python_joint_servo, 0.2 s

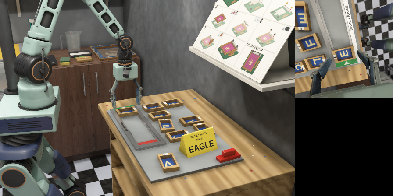R joints -39 21 -24 127 14 34 82, 388 109 68, 1 -1 -100, -98 -21 0, 100. Torso joints 378. Camera 256 -1281 723, 15 90 -41, 99 -16 0
arm.servo_j([-0.683, 0.367, -0.426, 2.219, 0.248, 0.596, 1.437])
arm.gripper.move(0.100)
torso.move(0.378)

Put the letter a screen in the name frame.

arm.servo_j([-0.597, 0.351, -0.415, 2.211, 0.230, 0.622, 1.282])
